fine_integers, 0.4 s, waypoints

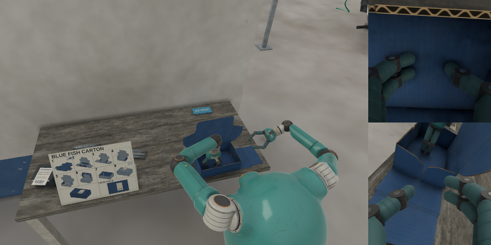R 476 -272 116, 9 91 -42, 89 12 44, 39, tips 0 -29 145, 12 28 147, -12 27 146. L 478 10 19, 2 -1 -100, 10 99 0, 40, tips 0 30 145, 12 -28 146, -12 -28 147. Base. Camera -284 518 1236, 67 -28 -69, -37 -93 2
47581,-27229,11622,-12570,-19104,-12975,3936,0,-2896,14543,1152,2770,14652,-1151,2731,14631,47771,993,1937,1637,31211,-89,4017,0,2955,14530,1152,-2751,14622,-1151,-2794,14653,0,0,0

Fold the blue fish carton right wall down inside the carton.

46800,-29011,10418,-9589,-22843,-13961,3974,0,-2961,14562,1152,2774,14689,-1151,2803,14654,47671,1107,1283,1615,31217,-3,3921,0,2919,14565,1151,-2763,14666,-1152,-2871,14667,6,32,-2
